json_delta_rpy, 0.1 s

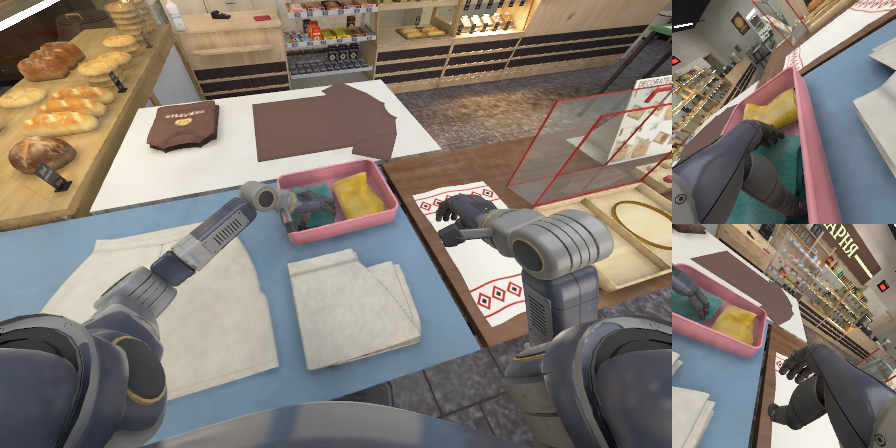R 387 -243 199, 17 0 -99, 99 0 17, 45, tips 15 17 125, 21 77 125, 4 77 125, -12 77 121, -28 80 109. L 536 57 29, 8 -13 -99, -54 83 -15, 96, tips 17 12 123, 21 -103 125, 4 -104 125, -13 -103 122, -28 -101 104. Base. Head 0 54. Camera 105 0 612, 58 0 -81, 0 -100 0

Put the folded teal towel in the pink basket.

{"left": {"position": {"x": -0.1, "y": 0.8, "z": 0.5}, "rotation": {"roll": 0.4, "pitch": 0.3, "yaw": -0.5}, "grip": 0.95, "thumb": {"thumb_x": 0.0, "thumb_y": -1.4, "thumb_z": -0.1}}}
